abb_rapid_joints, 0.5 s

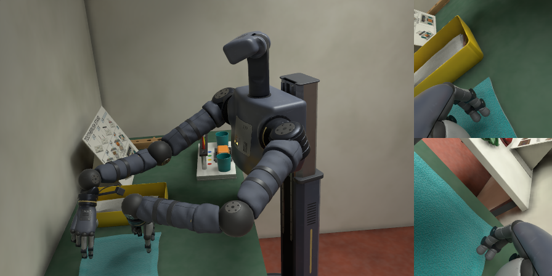R joints 64 -1 -42 43 56 -66 -49, 697 23 51, 14 -8 -99, 32 95 -3, 50, tips 15 14 124, 23 79 125, 6 79 125, -10 40 66, -21 39 59. L joints 70 34 -78 84 105 -72 -66, 515 85 51, 1 3 -100, 32 95 3, 50, tips 15 -14 124, 24 -79 126, 6 -80 125, -10 -40 66, -21 -39 60. Torso joints 655. Base. Camera 745 1304 906, -33 -86 -38, -92 38 -7
T_ROB_R: MoveAbsJ [64.0,-1.4,-42.4,42.6,56.3,-66.3,-48.6], vmax, fine, tool0;
T_ROB_R: g_MoveTo 49.7;
T_ROB_R: Set_thumb [15.2,14.5,124.5];
T_ROB_R: Set_index [23.5,78.9,125.2];
T_ROB_R: Set_middle [6.4,79.5,125.3];
T_ROB_R: Set_ring [-9.7,39.9,65.9];
T_ROB_R: Set_little [-21.1,38.9,59.5];
T_ROB_L: MoveAbsJ [70.2,33.9,-78.2,83.7,105.4,-71.9,-65.8], vmax, fine, tool0;
T_ROB_L: g_MoveTo 49.8;
T_ROB_L: Set_thumb [14.7,-14.4,124.3];
T_ROB_L: Set_index [23.7,-78.8,125.6];
T_ROB_L: Set_middle [6.5,-79.7,125.1];
T_ROB_L: Set_ring [-9.7,-40.4,65.9];
T_ROB_L: Set_little [-21.4,-38.8,59.6];
Set_torso [654.9];
Set_base [0.0,0.0,0.0];

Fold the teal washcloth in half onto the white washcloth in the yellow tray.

T_ROB_R: MoveAbsJ [62.6,-1.7,-42.1,41.2,56.4,-63.9,-50.5], vmax, fine, tool0;
T_ROB_R: g_MoveTo 49.5;
T_ROB_R: Set_thumb [15.3,14.8,124.3];
T_ROB_R: Set_middle [6.3,78.8,125.2];
T_ROB_R: Set_ring [-9.8,39.9,65.8];
T_ROB_R: Set_little [-20.8,38.9,59.5];
T_ROB_L: MoveAbsJ [68.4,33.5,-78.5,82.5,104.5,-70.8,-67.3], vmax, fine, tool0;
T_ROB_L: g_MoveTo 49.5;
T_ROB_L: Set_thumb [14.9,-14.8,124.3];
T_ROB_L: Set_index [23.7,-79.0,125.6];
T_ROB_L: Set_middle [6.4,-79.8,125.0];
T_ROB_L: Set_ring [-9.8,-40.5,65.6];
T_ROB_L: Set_little [-20.9,-38.9,59.1];
